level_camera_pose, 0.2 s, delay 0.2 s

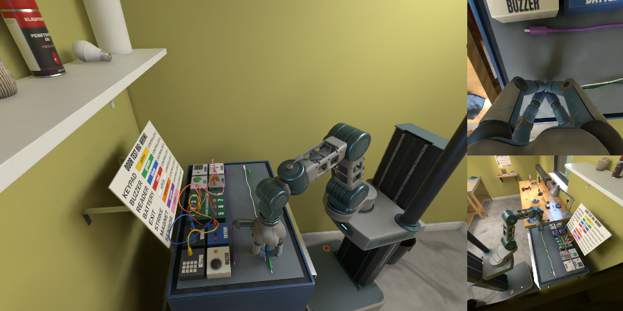R 98 669 421, 0 100 0, 72 0 70, 8, tips 0 -13 157, 11 0 159, 0 14 157, -12 0 159. Base. Camera 1676, -1 55 83, 100 1 0
R524667355500600500572500570008t500500500i500500500m500500500r500500500 B500500500

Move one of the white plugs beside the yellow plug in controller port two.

R524664355500600500572500570000t500516491i473500483m500476485r527500483
